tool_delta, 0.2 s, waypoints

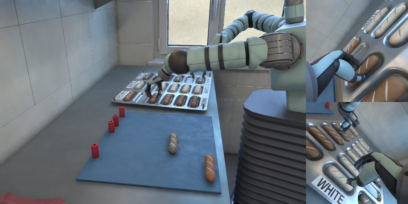R 238 412 1351, 0 100 0, -97 0 23, 41, tips 13 13 105, 18 66 105, 3 66 105. L 1 482 1234, 0 100 -1, 97 0 -25, 23, tips 13 -22 104, 18 -57 105, 4 -57 105. Base. Camera 1270, 0 39 92, 100 1 0

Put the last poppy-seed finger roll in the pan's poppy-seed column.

R500500500t500500500i500500500m500500500 L499499484500500500516t500509500i500492500m500492500 B500500500
